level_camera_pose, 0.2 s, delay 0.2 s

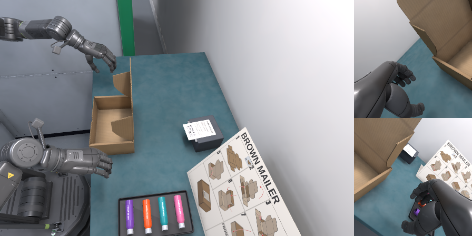R -192 674 308, 12 99 3, 94 -12 32, 52, tips 15 14 124, 21 80 125, 4 80 125, -13 81 122, -28 82 109. L -250 681 768, 25 97 -3, -96 26 10, 52, tips 15 -13 124, 21 -80 125, 3 -81 125, -12 -81 122, -27 -83 109. Base. Camera 1671, 7 79 61, 100 -9 0
R452669327512599503594488532052t500500500i500500500m500500500r500500500l500500500 L437670442525597497404526510052t500500500i500500500m500500500r500500500l500500500 B500500500

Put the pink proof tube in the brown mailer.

R479675319506599489596497529052t500499500r500500499 L438670442525597497404525510052i501500500r500499500
